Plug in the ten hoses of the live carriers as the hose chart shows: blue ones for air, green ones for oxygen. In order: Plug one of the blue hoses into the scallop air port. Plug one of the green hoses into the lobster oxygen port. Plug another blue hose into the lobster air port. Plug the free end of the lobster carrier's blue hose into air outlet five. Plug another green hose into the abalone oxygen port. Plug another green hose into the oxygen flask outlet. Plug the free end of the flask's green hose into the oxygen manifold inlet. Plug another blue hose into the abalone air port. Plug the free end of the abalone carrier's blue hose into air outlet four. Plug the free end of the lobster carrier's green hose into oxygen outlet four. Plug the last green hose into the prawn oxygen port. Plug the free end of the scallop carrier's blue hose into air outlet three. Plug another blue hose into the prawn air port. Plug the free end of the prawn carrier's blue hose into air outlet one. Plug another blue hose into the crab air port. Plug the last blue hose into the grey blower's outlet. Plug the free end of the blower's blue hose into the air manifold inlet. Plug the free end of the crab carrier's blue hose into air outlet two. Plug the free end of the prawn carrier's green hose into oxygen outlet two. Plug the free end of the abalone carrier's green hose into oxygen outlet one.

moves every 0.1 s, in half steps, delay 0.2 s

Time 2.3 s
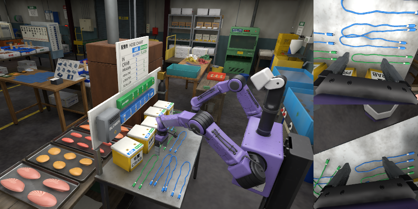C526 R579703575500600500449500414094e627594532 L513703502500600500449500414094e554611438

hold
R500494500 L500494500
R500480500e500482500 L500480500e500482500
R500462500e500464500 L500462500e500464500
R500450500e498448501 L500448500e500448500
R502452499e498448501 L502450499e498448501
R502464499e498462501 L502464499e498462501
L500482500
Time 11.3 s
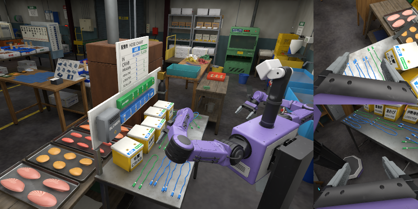C526 R674677576432564466455500589094e757638524 L514668466446577466448500585094e523617403

B500500421
B500500427
B500500434
R498500500 B500500443
L498500498 B500500452
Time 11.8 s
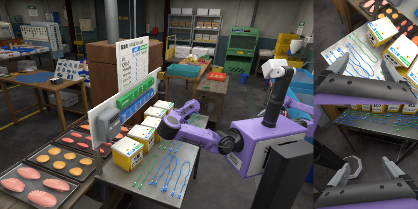C526 R710677564425564486482500598094e775638491 L525668503438577483474500596094e516617440

R498500502 B500500462
B500500472
R498498502 B500500484
R496498502 L498500498 B501500494
B508500500
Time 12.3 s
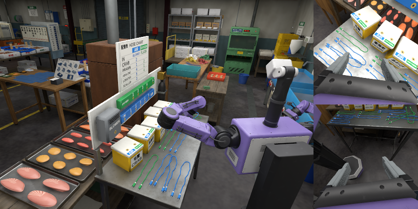C526 R728677553423564498498500600094e780638470 L535667522436577493489500599094e517618461

B519500501
B531500500
L499504510 B542500500
B551500500
B559500500
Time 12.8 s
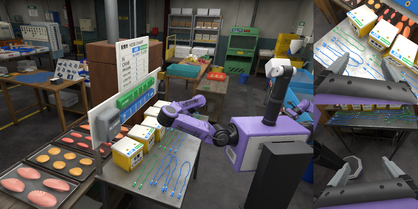C526 R728676557424564500499500600094e780638476 L535667528436577494491500600094e517618468

B566500499
B571500499
B573500499
B573500499
B572500499
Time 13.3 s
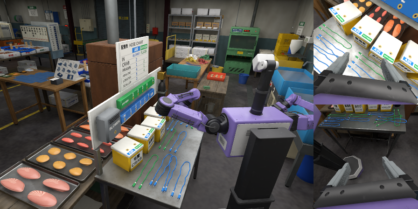C526 R725676587424564499499500600094e777638505 L532667558436577494491500600094e514618498

B568500499
B562500499
B555500499
B546500500
B536500500
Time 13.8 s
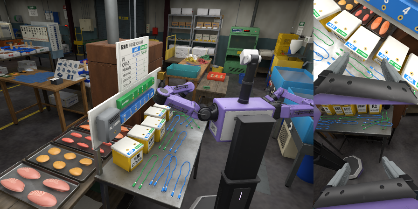C526 R722677622424564499499500600094e774638539 L529668594436577494491500600094e510618533

B525500500
B513500500
B504500503
B499500510
B499500520
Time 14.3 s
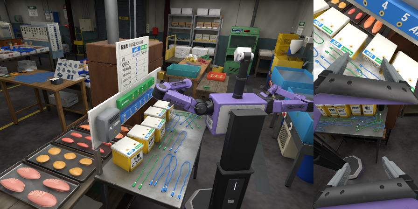C526 R720677639424564499499500600094e772638555 L528668611436577494491501600094e509618549

R498500500 L498500498 B499500530
B500500540
L498502500500498500500 B500500549
R496500500 L498500498 B500500557
B500500564
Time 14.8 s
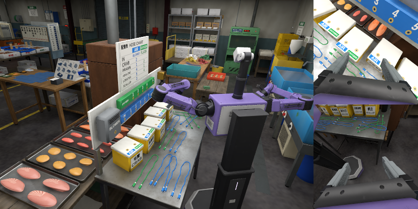C526 R713677644424564494492500600094e771638564 L522667601437577489484500599094e508618539

Le498508500 B500500571
B500500577
R498500502 B500500582
L498500498 B500500585
B500500588
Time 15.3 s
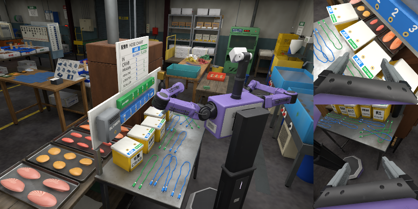C526 R685677657427564477470500595094e760638593 L510667573441577475461500592094e510619509

B500500589
B500500590
B500500589
B500500588
B500500584
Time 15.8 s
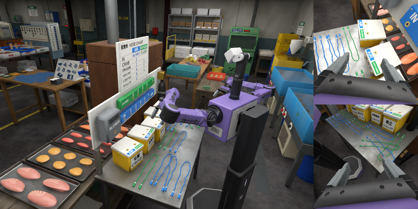C526 R646677665437564456443500582094e736639626 L504668532451577459435500576094e522619471

B500500580
B500500574
B500500569
L501500501 B500500562
B500500554
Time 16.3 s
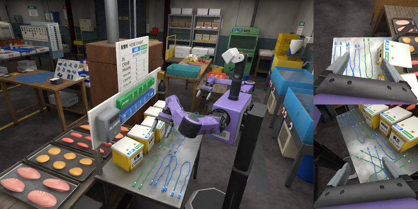C526 R608677661452564440422500563094e706639649 L509668493465577447417500555094e545619440

R503500500 B500500545
B500500535
L499500503 B500500526
B500500516
R504500502 L498500504
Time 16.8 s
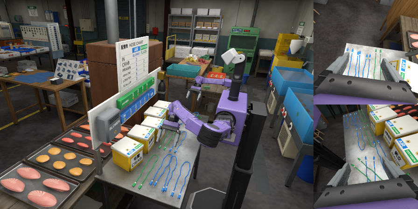C526 R586677653464564433412500548094e684639659 L518668470475577441408500539094e562619425

hold
hold
hold
hold
hold
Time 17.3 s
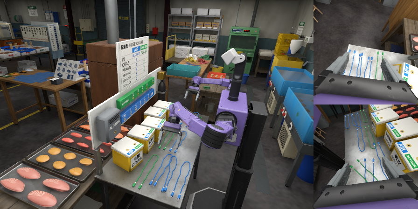C526 R583677652465564432411500545094e681638660 L520668468477577440407500537094e565618423

E508502
E525505
E540508
E541508
hold
hold
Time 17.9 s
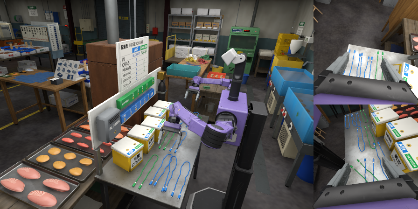C526 R583677652465564432411500545094e681638660 L520668468476577440407500537094e565618423

hold
hold
hold
hold
hold
L488510487500500500478
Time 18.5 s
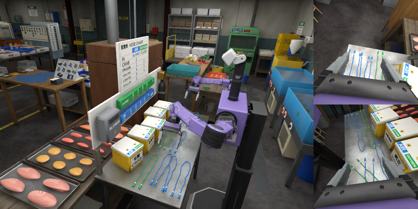C526 R583677652465564432411500545094e681638660 L520668468476577440407500537094e565618423

L475524471500500500460
L452548444500500500460
L432568422500500500473
L416586404e521664466
L410594394e529644475
L411596391e532598483
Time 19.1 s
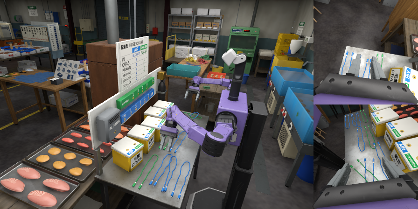C526 R583677652465564432411500545094e681638660 L514673461477577441407500537028e566630419

L414590392e528552489
L427572411497502503500e519522493
L443552432e509508496
L465530460499504503500
hold
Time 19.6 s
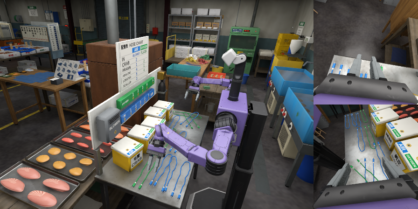C526 R583677652465564432411500545094e681638660 L497691441478577441407501536028e570649416

hold
hold
hold
hold
R500506483500500500481
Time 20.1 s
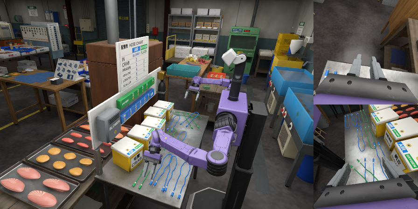C526 R583677652465564432411500545094e681638660 L493695436476577441407500537028e571649416

R497516465500498500460
R485538435500496500462
R467558412500492500474
R443578402500490500500
R424588403500490500500
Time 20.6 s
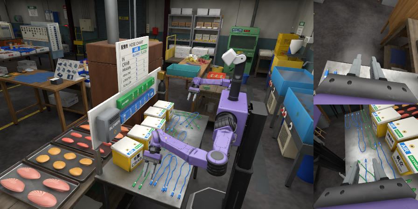C526 R583679648466564431410500545039e681639660 L492695436476577441407500538028e571649416

R409596414500492500500
R400598424502492499500
R392600435503494501500
R389600443503494501500
R385598449501496502500e369562505
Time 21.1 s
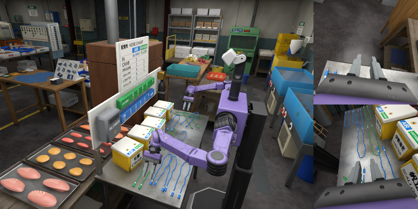C526 R568696630471564429408501538028e667644666 L492695436476577441407500538028e571649416

R391594453500496500500
R410578463
R435560472
R463534483
hold
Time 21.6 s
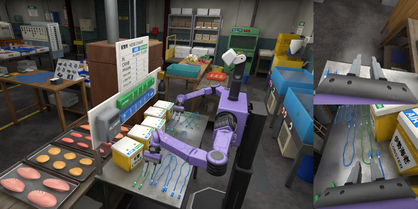C526 R547715619475565428406501534028e641655667 L492695436476577441407500538028e571649416

hold
hold
hold
R498500486503500503491
R496502469507500506500
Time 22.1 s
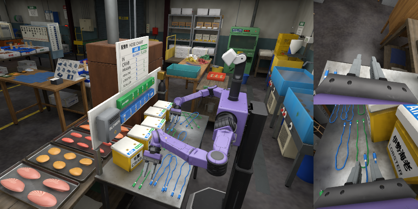C526 R543719617474565428406501535028e636658666 L492695436476577441407500538028e571649416

R494508447515502516500
R489516435522504523500
R488528444522504523500
R490536463516502519500
R492540486
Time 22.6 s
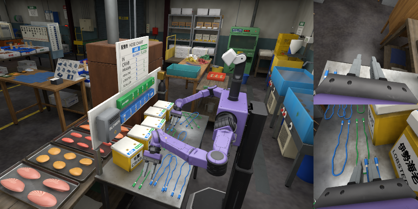C526 R541721609468568434407490535019e636658666 L492695436476577441407500538028e571649416

R493538499
R495528504
R498518501
R500508500
R502504499
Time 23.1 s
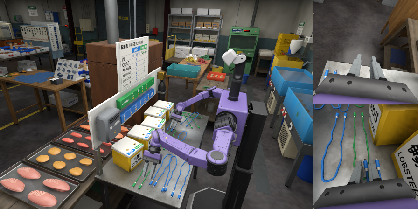C526 R540728606463569438408482535019e635660665 L492695436476577441407500538028e571649416

R507504497498502494500
R515504494495502487500
R520506492491502478500
R519508493488502470500
R513506495490502476500
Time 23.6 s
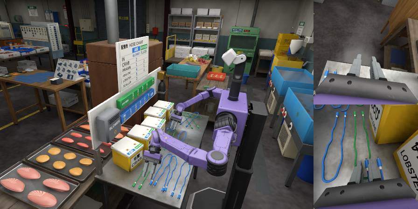C526 R541729606465570437408486536019e635661665 L492695436476577441407500538028e571649416

R507504497
hold
hold
R504504500501500497481
hold
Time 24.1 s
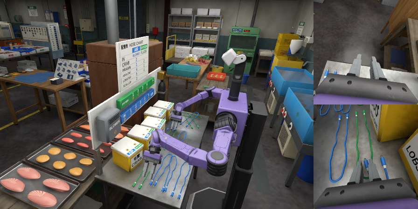C526 R543729605472570434407498537019e633661665 L492695436476577441407500538028e571649416

hold
R502504499
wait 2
R502486499
R504460499
R513416495
R523374488504500499500
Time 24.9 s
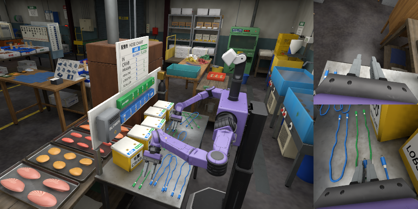C526 R543729605473571435407499537012e633660665 L492695436476577441407500538028e571649416

R537346481506498498500
R546334475511498496500 L502500499
R552330473513498495500e539442510
R553328472514500492500e531446507
R554328474514500492500e521452504
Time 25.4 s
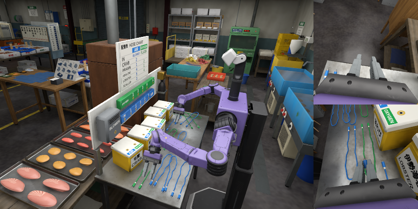C526 R548706603474573437407499537012e639651668 L492695436476577441407500538028e571649416

R554328474514500492500
R556328473514498492500
R556328473516498491500
R556326473516498491500
R555326476516500491500
